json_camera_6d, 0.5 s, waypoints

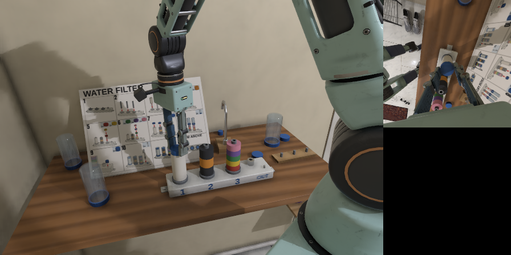R -41 49 669, 5 88 47, -65 -32 69, 38. Base. Camera 1367, -5 -88 -47
{"arm": {"position": [-0.041, 0.049, 0.669], "rotation": [-0.757, 0.340, -0.558, -0.652, -0.323, 0.686], "gripper": 0.038}, "base": [0.000, 0.000, 0.000]}

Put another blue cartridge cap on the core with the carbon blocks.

{"arm": {"position": [-0.041, 0.049, 0.669], "rotation": [-0.757, 0.340, -0.559, -0.652, -0.324, 0.686], "gripper": 0.060}, "base": [0.000, 0.000, 0.000]}
